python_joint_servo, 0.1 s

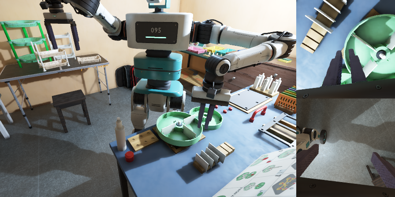R joints 113 -5 67 122 57 98 56, 183 -487 341, 0 0 -100, 0 -100 0, 128. L joints 84 59 -95 117 -97 82 56, 393 250 98, -1 0 -100, -5 -100 0, 17. Torso joints 395. Base. Camera 927 127 517, -85 -18 -50, -21 98 0
right.servo_j([1.978, -0.093, 1.163, 2.122, 0.990, 1.702, 0.986])
right.gripper.move(0.128)
left.servo_j([1.466, 1.026, -1.658, 2.050, -1.693, 1.439, 0.986])
left.gripper.move(0.017)
torso.move(0.395)
base.move(0.000, 0.000, 0.000)

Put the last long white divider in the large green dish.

left.servo_j([1.447, 1.011, -1.636, 1.916, -1.693, 1.439, 1.199])
